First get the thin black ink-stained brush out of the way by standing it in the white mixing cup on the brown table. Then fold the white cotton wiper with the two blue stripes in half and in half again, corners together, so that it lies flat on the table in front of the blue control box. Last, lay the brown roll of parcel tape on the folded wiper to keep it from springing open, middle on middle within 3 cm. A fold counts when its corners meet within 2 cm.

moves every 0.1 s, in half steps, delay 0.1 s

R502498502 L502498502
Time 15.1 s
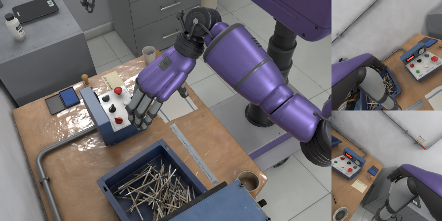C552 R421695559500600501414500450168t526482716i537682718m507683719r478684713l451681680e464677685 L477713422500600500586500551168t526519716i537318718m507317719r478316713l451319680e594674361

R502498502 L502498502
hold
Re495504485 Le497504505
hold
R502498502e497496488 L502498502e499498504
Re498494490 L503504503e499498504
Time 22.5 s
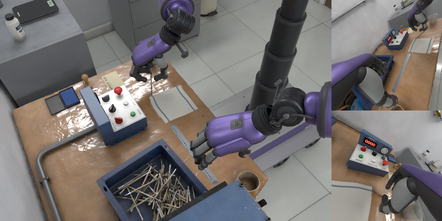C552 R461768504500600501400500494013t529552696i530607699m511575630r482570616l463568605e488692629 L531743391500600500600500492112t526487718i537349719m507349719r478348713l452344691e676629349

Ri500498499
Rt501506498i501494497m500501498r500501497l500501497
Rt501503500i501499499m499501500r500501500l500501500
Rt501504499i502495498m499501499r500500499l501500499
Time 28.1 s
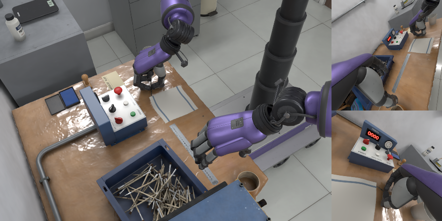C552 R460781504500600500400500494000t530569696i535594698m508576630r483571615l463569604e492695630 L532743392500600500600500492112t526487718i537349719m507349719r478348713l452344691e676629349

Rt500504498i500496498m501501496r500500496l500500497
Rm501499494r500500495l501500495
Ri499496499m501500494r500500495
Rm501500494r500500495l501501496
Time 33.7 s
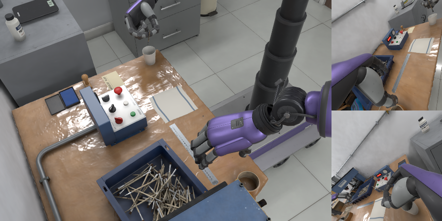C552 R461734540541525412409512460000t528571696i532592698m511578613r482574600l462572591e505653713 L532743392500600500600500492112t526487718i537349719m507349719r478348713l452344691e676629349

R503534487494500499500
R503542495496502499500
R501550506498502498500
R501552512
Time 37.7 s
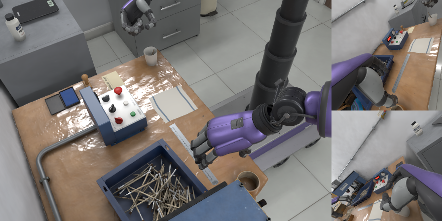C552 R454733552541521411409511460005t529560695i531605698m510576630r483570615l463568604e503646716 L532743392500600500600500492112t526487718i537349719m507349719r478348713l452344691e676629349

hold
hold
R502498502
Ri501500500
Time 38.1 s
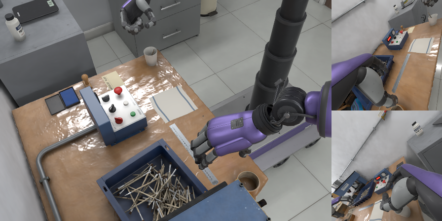C552 R454732552542520411409511460005t529560695i531605698m510576630r483570615l463568604e503646716 L532743392500600500600500492112t526487718i537349719m507349719r478348713l452344691e676629349

Rm499500500
Rt500499502i500503503
Rt500488512i497519515
Rt498459523i495547523m499500500
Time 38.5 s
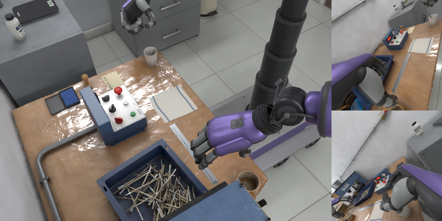C552 R454732552542519411409511460007t529559697i532607700m509576630r483570615l463568604e503646716 L532743392500600500600500492112t526487718i537349719m507349719r478348713l452344691e676629349

Rt498439519i497565515
Rt498439507i499553502m500500501
Rt499462498m501500500
Ri500509498
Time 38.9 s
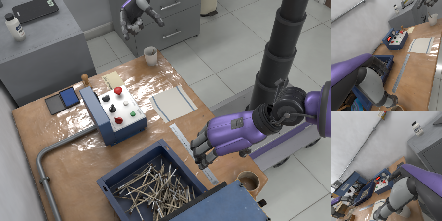C552 R454732552542519411409511460110t527491719i528678719m508576630r483570615l463568604e503646716 L532743392500600500600500492112t526487718i537349719m507349719r478348713l452344691e676629349

Rt500495498i499502499m501500500
hold
Rm501500500
Rt500499500
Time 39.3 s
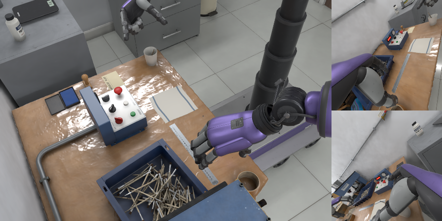C552 R454732552542519411409511460118t526482716i527676719m510576630r483570615l463568604e503646716 L532743392500600500600500492112t526487718i537349719m507349719r478348713l452344691e676629349

hold
hold
hold
hold
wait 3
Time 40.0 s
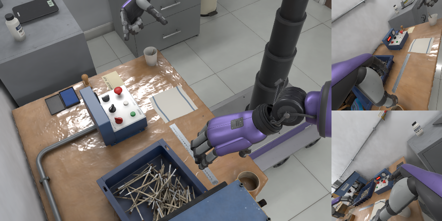C552 R454732552542519411409511460119t526481716i527675720m510576630r483570615l463568604e503646716 L532743392500600500600500492112t526487718i537349719m507349719r478348713l452344691e676629349

hold
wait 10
R506496499503500503500t500514502i499494500
R506492492507500505500t500518502i499490500
R507488484514498509500t500516501
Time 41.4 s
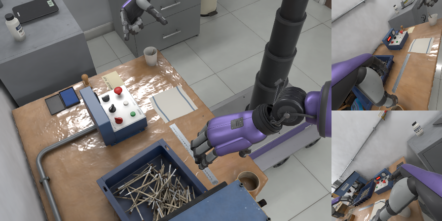C552 R455732552542520411409510460114t526484717i527672720m510576630r483570615l463568604e503645716 L532743392500600500600500492112t526487718i537349719m507349719r478348713l452344691e676629349

R509484477519496512500t500511500
R511480469526496515500t500511500i500494499
R515480466528496516500t500511500i500490500
R515478468526496517500t500511500i500490500
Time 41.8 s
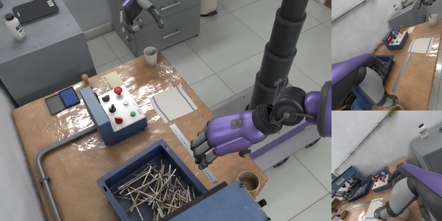C552 R456731547541535416409510459089t526504718i526663720m510576630r483570615l463568604e501641717 L532743392500600500600500492112t526487718i537349719m507349719r478348713l452344691e676629349

R513482475522496516500t500510500i500490500
R511486477520496514500t500509500i500490500
R513486475520496514500t500509500i500490500
R514482470522496516500t500509500i500489500
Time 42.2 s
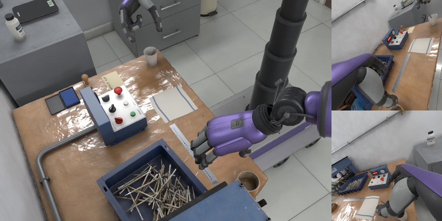C552 R457728541539554425409507458069t527518718i526649720m510576630r483570615l463568604e496636715 L532743392500600500600500492112t526487718i537349719m507349719r478348713l452344691e676629349

R516484464524496517500t500509500i500489500e451500456
R521486454527496519500t500509500i500488500
R529494446531494518500t500509500i500488500
R531500438531492518500t500509500i500494500
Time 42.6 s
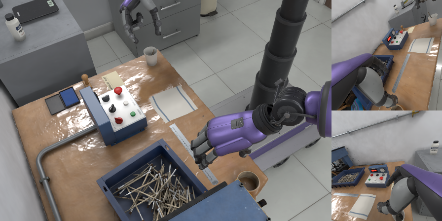C552 R459726534532571438409504458050t526529718i526635720m510576630r483570615l463568604e489634709 L532743392500600500600500492112t526487718i537349719m507349719r478348713l452344691e676629349

R537508428531492518500t500503500i500494500
R542516421529494518500t500503500
R545520418529494518500t500502499i500495499e437570358
R546524420528492516500t500511498i500488498m500501496r500501496l500501497e442562349
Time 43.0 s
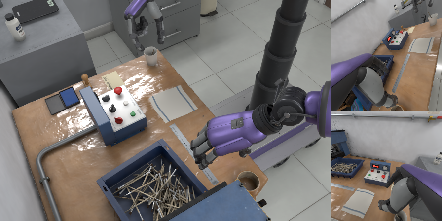C552 R464729520523587457410502456039t527536718i527627720m510576630r483570615l463568604e478645690 L532743391500600500600500492112t526487718i537349719m507349719r478348713l452344691e676629349

R544526421526492515500t500502500i500499500m500501500r500500501l500501500e452556343
R544532422526494515500r500500501l500500501e462554340
R544538422526494515500i499505501m500500503e474550338
R545550424523494513500i499501500e488550345
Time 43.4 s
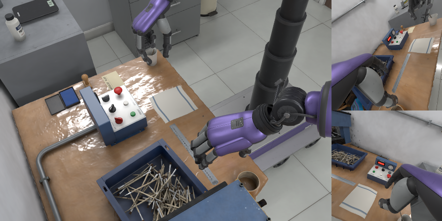C552 R472735505513596476412501453033t527541717i527624720m511576629r483570615l463569604e468657660 L532743391500600500600500492112t526487718i537349719m507349719r478348713l452344691e676629349

R545560424519496512500e501548356
R542572431515496511500e512548372
R539576436512496510500e522546388
R537578445510498506500e526544406
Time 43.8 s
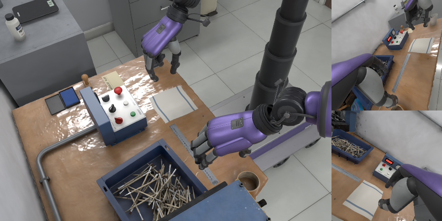C552 R479748490505600492413500451035t527539718i527625720m511576630r483570616l463568604e468667631 L532743391500600500600500492112t526487718i537349719m507349719r478348713l452344691e676629349

R534576451507498505500e530540422
R527568465503498503500e529534444
R519554477501498504500e523526464
R512538489e516518482
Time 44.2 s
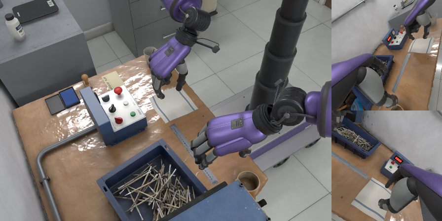C552 R485763480501600501414501450035t527539718i527625720m511576630r483570616l463568604e473675613 L532743391500600500600500492112t526487718i537349719m507349719r478348713l452344691e676629349

R509526496e511512493
R504514501
hold
hold
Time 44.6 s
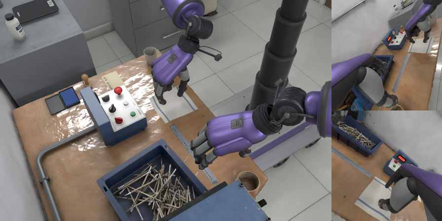C552 R486769479500600501414500449035t527539718i527625720m511576630r483570616l463568604e475677611 L532743391500600500600500492112t526487718i537349719m507349719r478348713l452344691e676629349

hold
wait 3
R502498500
hold
hold
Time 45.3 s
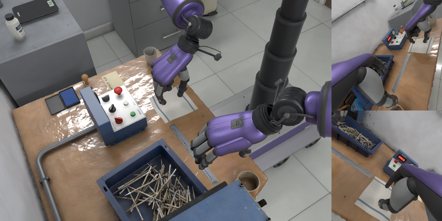C552 R486770479500600500414500449035t527539718i527625720m511576630r483570616l463568604e475677612 L532743392500600500600500492112t526487718i537349719m507349719r478348713l452344691e676629349

hold
R502508502
R504518501500502500500
R504526501
R502524500
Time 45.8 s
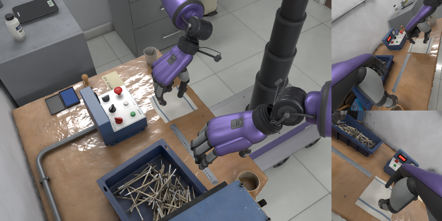C552 R486772479500600500414500450035t527539718i527625720m511576630r483570616l463568604e476678611 L532743392500600500600500492112t526487718i537349719m507349719r478348713l452344691e676629349

R502518502
R504510501
R504504501
Rt500499500
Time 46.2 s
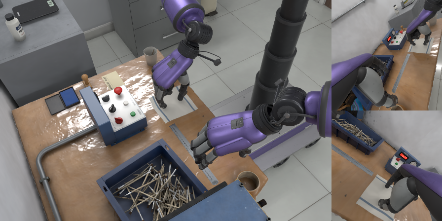C552 R486776478500600500413500450035t527539718i526625720m511576630r483570616l463568604e478680611 L532743392500600500600500492112t526487718i537349719m507349719r478348713l452344691e676629349

hold
Rt500499500
hold
R507502505
R512500510t500499500
R520500518500498500500e498498498
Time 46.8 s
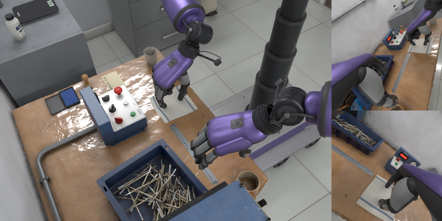C552 R486776478500600500413500450035t526539718i526626720m511576630r483570616l463568604e478680611 L532743392500600500600500492112t526487718i537349719m507349719r478348713l452344691e676629349

R528500522
R532500526502496500500
R535502527502496500500
R532500526
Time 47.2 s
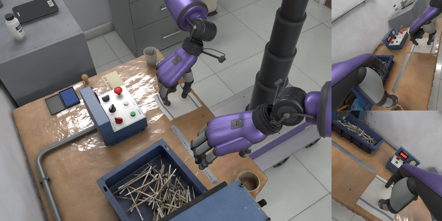C552 R491776482500600500414500449036t526539718i526625720m511576630r483570616l463568604e478681614 L532743392500600500600500492112t526487718i537349719m507349719r478348713l452344691e676629349

R530500524502498500500e499498504
R525502519502496500500
R515500511
R508500506
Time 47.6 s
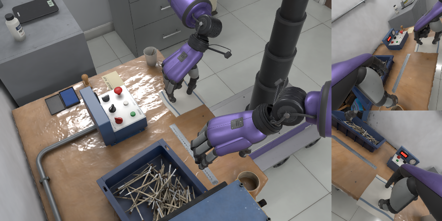C552 R497776487499600499415499447036t526539717i526625720m511576630r483570616l463568604e478682617 L532743391500600500600500492112t526487718i537349719m507349719r478348713l452344691e676629349

hold
hold
R502500502
hold
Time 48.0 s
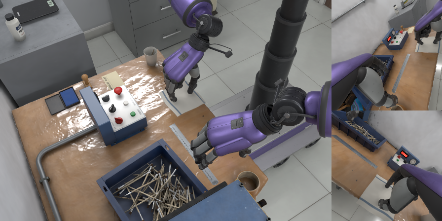C552 R498776488500600500415500447036t526539717i526625720m511576630r483570616l463568604e478682617 L532743392500600500600500492112t526487718i537349719m507349719r478348713l452344691e676629349

R502492502
R503482503
R505470505497500503500
R510466506493500506500
R519474512489498513500e501502514
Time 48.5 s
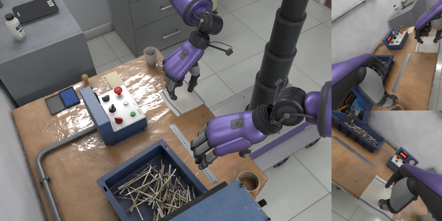C552 R498772488499600499415499447036t526539718i526625720m511576630r483570616l463568604e478681618 L532743391500600500600500492112t526487718i537349719m507349719r478348713l452344691e676629349

R526486517482498518500e509512521
R533496521477498524500e519524531
R536500523475498524500e526528533
R536502523475498524500e530530532
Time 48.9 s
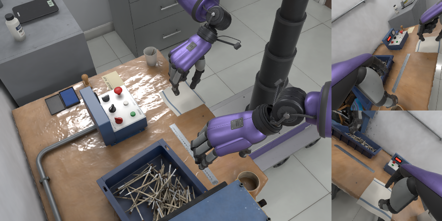C552 R501768490486598486417481447036t526539718i526625720m511576630r483570616l463568604e480684624 L532743392500600500600500492112t526487718i537349719m507349719r478348713l452344691e676629349

R536504523475498524500e531530530
R536506523473498525500e530528526
R536506523473498525500e532528522
R534508523475498524500e532528515
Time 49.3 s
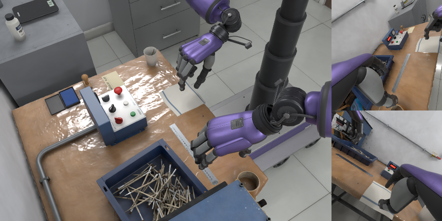C552 R507767494469589467424456452036t526539718i526625720m511576630r483570616l463568604e488691631 L532743391500600500600500492112t526487718i537349719m507349719r478348713l452344691e676629349

R533510521475498524500e531526509
R529516518476498522500
R524526515481498517500
R516544509490498510500
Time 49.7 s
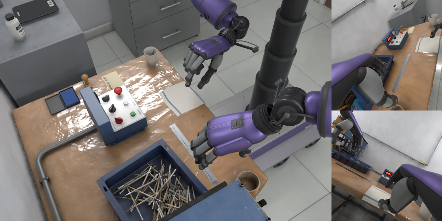C552 R513768497455574450435435462036t526538718i526625720m511576630r483570616l463568604e496698635 L532743391500600500600500492112t526487718i537349719m507349719r478348713l452344691e676629349

R509554502495498505500e517514484
R498554498e508508482
R488542494e500502484
R484524491
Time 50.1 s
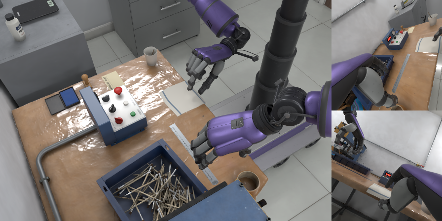C552 R514778497451568445440428466036t526538718i526625720m511576630r483570616l463568604e502703633 L532743391500600500600500492112t526487718i537349719m507349719r478348713l452344691e676629349

R483510489
R486502493
R491498496
R496498499
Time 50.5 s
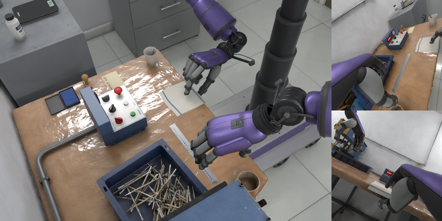C552 R511782495452569446439429465036t526538718i526625720m511576630r483570616l463568604e501703632 L532743391500600500600500492112t526487718i537349719m507349719r478348713l452344691e676629349

hold
hold
hold
R502496502t500504500i500497500
R505494503t501511498i501490498m500500497r500500497l501501497
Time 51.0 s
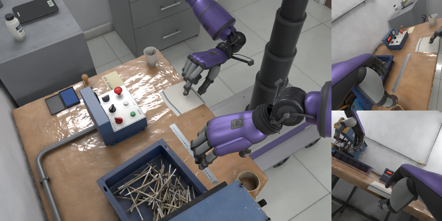C552 R510782495452569446439429464036t526539718i526625720m511576630r483570616l463568604e501702632 L532743392500600500600500492112t526487718i537349719m507349719r478348713l452344691e676629349

R505492503t500503500i500497500m500500501r499500500l501500500
R507494503t501511498i501489498m500500497r500500497l501500497
R504494501t499500501i499500501m500500502r500500502l500499502
R505494503t500503500i500497500m500501500r500500501l500500501
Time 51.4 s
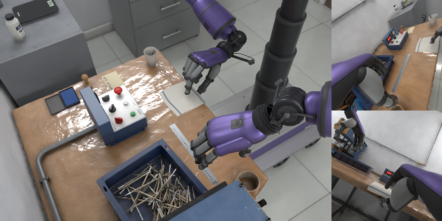C552 R511781495452569446439430464022t527549716i527617718m511576627r483570613l463569602e501702632 L532743392500600500600500492112t526487718i537349719m507349719r478348713l452344691e676629349

R505494503t501511498i501489498m500501498r500501497l500501498
R507496503t502519496i502481495m500499494r500500495l501501495
R507496503t502526493i503474492m500500494r500500495
R505494503t501518496i502485496m500500494r500501495l501501496
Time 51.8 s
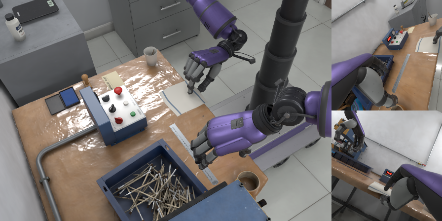C552 R512780496452569446438430464004t528559715i529603715m511575624r483570611l463569600e501702633 L532743392500600500600500492112t526487718i537349719m507349719r478348713l452344691e676629349

R502492502t500509498i500496500m500500495r500501495l501501496
Rt499502500i498505503m500500495r500501495l501501496e491494488
R500494500t499500501i498507503m500501497r499501496l500501497
R502492500t499497502i498508504m500501500r499502499l500500499
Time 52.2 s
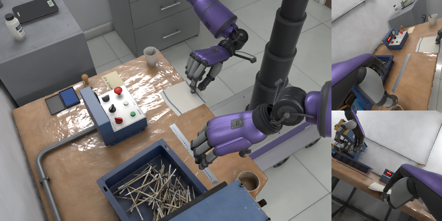C552 R512779496452569446438430464000t528566714i529595715m511576617r483571605l463571595e501702633 L532743392500600500600500492112t526487718i537349719m507349719r478348713l452344691e676629349

R502494502t499496502i499508503m500500503r500501502l500499502
R503494503t499498501i499504502m500500504r500500504l501499504
R505496503t500500501i500500501m500500504r500499504
R507496503t500502500i500498500
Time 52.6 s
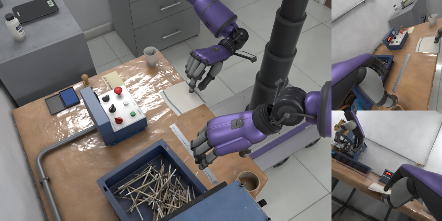C552 R513778497452569446439430464002t527562716i528604718m512576620r483572607l462570597e501702633 L532743391500600500600500492112t526487718i537349719m507349719r478348713l452344691e676629349

R507494503t500504499i500496499
R505494503t499502501i499499501m499500508r500499507l500498506
R505498503t499500501m499500508
R505502503t500500501i500499501
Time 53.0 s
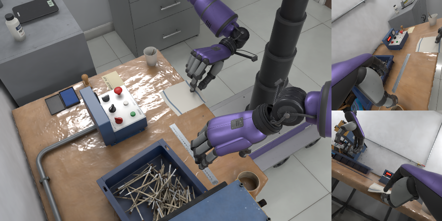C552 R514777497452569446439430464000t526565717i528601719m511576626r483570613l462568602e501702633 L532743392500600500600500492112t526487718i537349719m507349719r478348713l452344691e676629349

R505504503t500503500i501496500l501500501
R505504503i501495500
Rt500503500i500495500
Rt500503500i500495500
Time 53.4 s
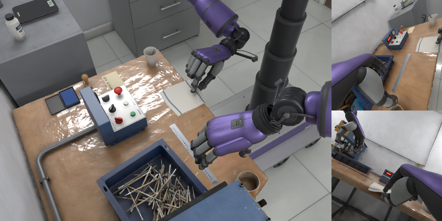C552 R514779498452569446439429465000t526567717i529598720m511576630r483570615l463568604e501702633 L532743392500600500600500492112t526487718i537349719m507349719r478348713l452344691e676629349

Ri501495500
R502498502t500503500i501495500
Rt500504500i501494499
Rt500505500i501494499
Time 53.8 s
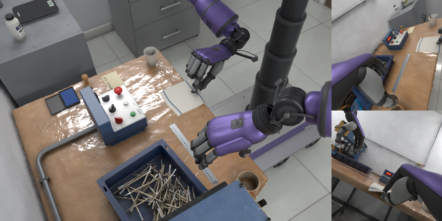C552 R514778498452569446439429465000t526568718i529594721m511576630r483570615l463568604e501702634 L532743392500600500600500492112t526487718i537349719m507349719r478348713l452344691e676629349

Rt500504499
Rt501518494i503480493m500500497r500500497l500501497
Rt503532488i505466487m500499494r500500495l501501495
R502496500502500498500t504540483i507460482r500500495
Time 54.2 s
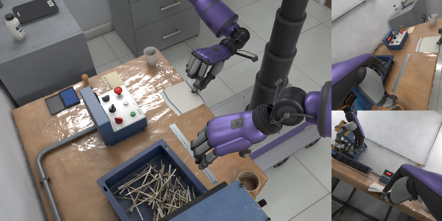C552 R514778498452569446439429464000t527568718i529592720m511577628r483570614l463569602e501702634 L532743391500600500600500492112t526487718i537349719m507349719r478348713l452344691e676629349

R500494500503500493500i506460482m500500494r500500495l501501496
R496492499508500488500t503540484m501500494r500501495l501501496
R493492497510500481500m501500495r500501495l501501496e468476503
R491486496513500477500m500500495r500501495l501501496e460468503
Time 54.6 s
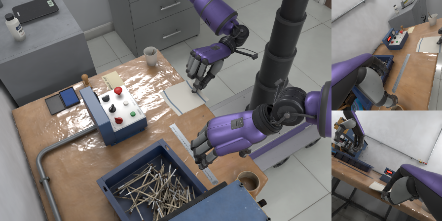C552 R514778497457574449434435462000t527569718i530591720m511576620r483571607l463570596e500701635 L532743392500600500600500492112t526487718i537349719m507349719r478348713l452344691e676629349

R491484496516500472500m500500495r499501495l500501496e456464506
R490482494520500469500m500500495r499501495l500501496e454460506
R490484494519500467500m500501495r499501496l500501497e454458504
R488484492517500467500r500502497l500501497e452458498
